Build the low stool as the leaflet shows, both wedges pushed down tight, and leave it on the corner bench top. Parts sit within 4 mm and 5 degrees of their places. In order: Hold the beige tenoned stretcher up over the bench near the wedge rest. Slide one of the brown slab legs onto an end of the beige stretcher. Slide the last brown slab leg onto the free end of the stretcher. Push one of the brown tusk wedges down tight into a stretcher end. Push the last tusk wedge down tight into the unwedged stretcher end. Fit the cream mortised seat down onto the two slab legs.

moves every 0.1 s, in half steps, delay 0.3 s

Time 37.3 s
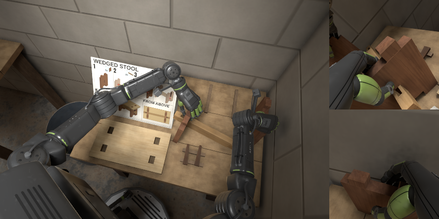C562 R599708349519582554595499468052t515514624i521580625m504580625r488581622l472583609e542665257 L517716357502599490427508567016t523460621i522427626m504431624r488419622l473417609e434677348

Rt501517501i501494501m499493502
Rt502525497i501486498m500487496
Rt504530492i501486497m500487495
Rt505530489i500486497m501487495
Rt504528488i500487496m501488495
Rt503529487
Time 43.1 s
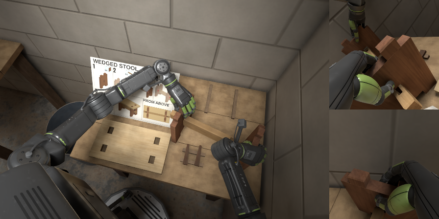C562 R582707317529580552588499452018t518535623i524569624m505568623r488581622l472583609e555670230 L511717360516597480436526572016t525459621i522425626m504431624r488419622l473417609e429681349

R486494504
R486494504
R489494503
R492494502
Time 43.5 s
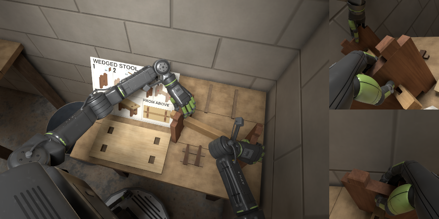C562 R579707319530580552588499452018t518535623i524569624m505568623r488581622l472583609e554670231 L511717360516597480436526572016t525459621i522425626m504431624r488419622l473417609e429681349

hold
hold
hold
R491496504
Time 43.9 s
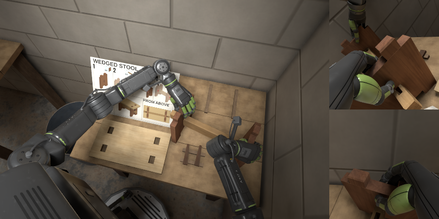C562 R578707320529580552588499452018t518535623i524569624m505568623r488581622l472583609e554670232 L511717360516597480436526572016t525459621i522425626m504431624r488419622l473417609e429681349

R482494508
R472494512
R468494516e493496524
R464494518500498500500
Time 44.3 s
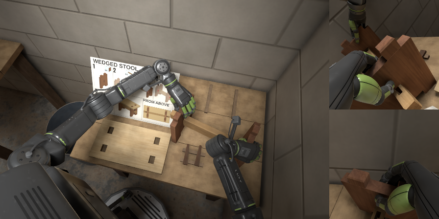C562 R577707320529580552588499452018t518535623i524569624m505568623r488581622l472583609e554671233 L511717360516597480436526572016t525459621i522425626m504431624r488419622l473417609e429681349

R468492516
R474494513
R482496508
R486496504502500501500 L498500499500500500500
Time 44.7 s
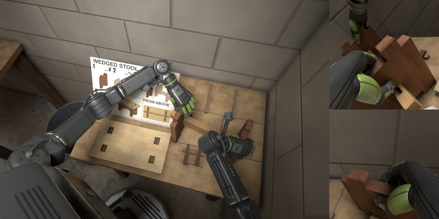C562 R570707324529580552588499453018t518535623i524569624m505568623r488581622l472583609e552671237 L511717360516597480436526572016t525459621i522425626m504431624r488419622l473417609e429681349

R488498500501502503500 L501500498502500501500
R491498499 L502500497501500503500
R490496501 L503500495501498503500
R489496503 L504500493502500504500
